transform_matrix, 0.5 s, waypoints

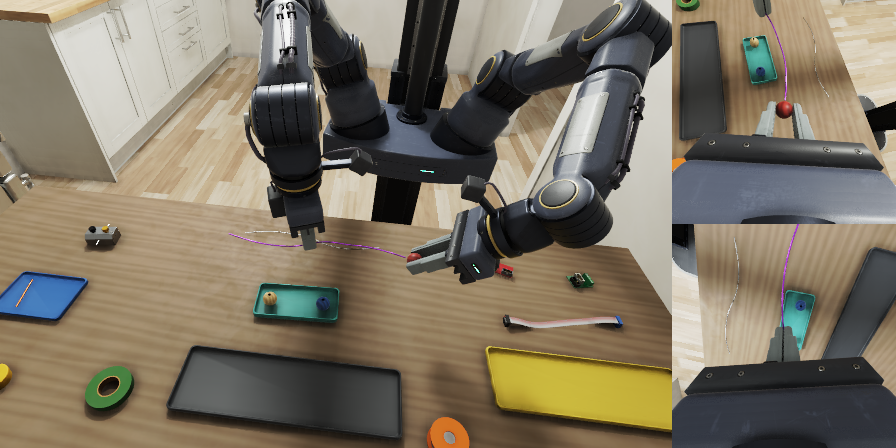R 606 -140 148, -9 8 -99, 91 40 -5, 1. L 589 37 131, -12 -70 -71, -98 17 0, 23. Camera 1005 -27 570, -72 -13 -68, -21 98 4
right matrix: -0.393 0.915 -0.092 0.606 0.913 0.401 0.082 -0.140 0.112 -0.052 -0.992 0.148; gripper: 0.001
left matrix: -0.124 -0.985 -0.121 0.589 -0.697 0.173 -0.696 0.037 0.707 -0.002 -0.707 0.131; gripper: 0.023

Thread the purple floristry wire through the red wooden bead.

right matrix: -0.393 0.915 -0.092 0.607 0.912 0.401 0.082 -0.133 0.112 -0.051 -0.992 0.148; gripper: 0.003
left matrix: -0.124 -0.985 -0.121 0.589 -0.697 0.173 -0.696 0.037 0.707 -0.002 -0.708 0.131; gripper: 0.000
